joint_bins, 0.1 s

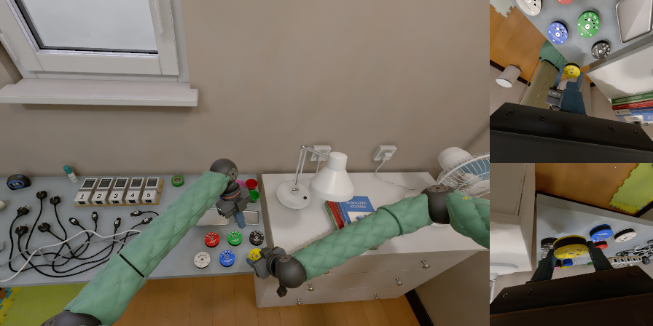R joints 58 9 -111 106 10 -72 89, 525 248 874, 55 33 -76, -51 86 0, 59. L joints 25 52 -38 111 83 -99 -97, 586 307 998, -35 -29 -89, 64 -77 0, 0. Torso joints 918. Camera 166 377 1719, 70 -10 -70, -8 -99 7

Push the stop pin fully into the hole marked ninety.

128 129 125 125 127 140 122 103 129 128 128 127 129 127 127 1 128
